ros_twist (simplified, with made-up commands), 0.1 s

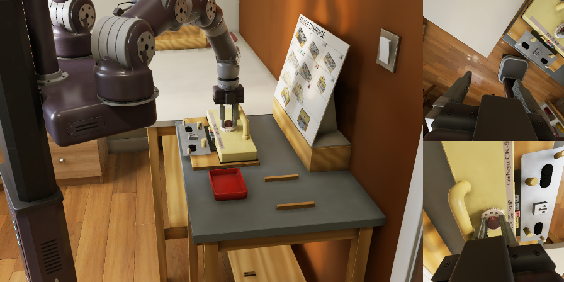R 500 93 69, 0 0 -100, -93 37 0, 31. L 335 361 279, 0 0 -100, 0 -100 0, 94. Base. Camera -260 -1066 688, 46 77 -45, 85 -52 -1

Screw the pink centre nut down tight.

right_twist: {linear: {x: -0.009, y: 0.009, z: 0.000}, angular: {x: -0.01, y: 0.01, z: 2.03}}
right_gripper: {position: 0.031}
left_twist: {linear: {x: 0.000, y: 0.000, z: 0.000}, angular: {x: 0.00, y: 0.00, z: 0.00}}
left_gripper: {position: 0.094}
cmd_vel: {linear: {x: 0.000, y: 0.000}, angular: {z: 0.00}}
